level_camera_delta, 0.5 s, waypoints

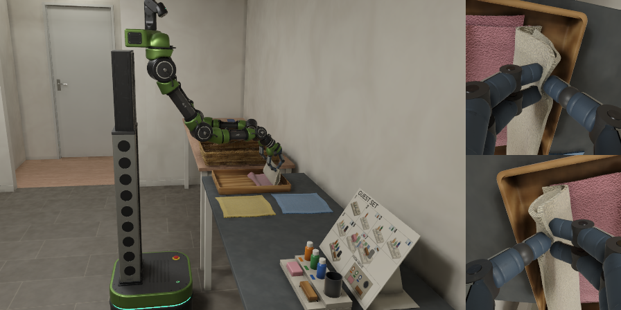R 274 704 2190, 21 98 4, -97 22 -8, 0, tips 0 -2 142, 12 13 145, -12 13 145. L 240 700 2386, 21 98 4, 94 -22 25, 0, tips 0 9 146, 12 -8 146, -12 -8 147. Base. Camera 1632, 1 28 96, 100 -3 0

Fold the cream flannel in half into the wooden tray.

R519498503501500494500t500513493i500488495m500488496 L519498503501500493500t500478488i500516493m500517492 B500500500
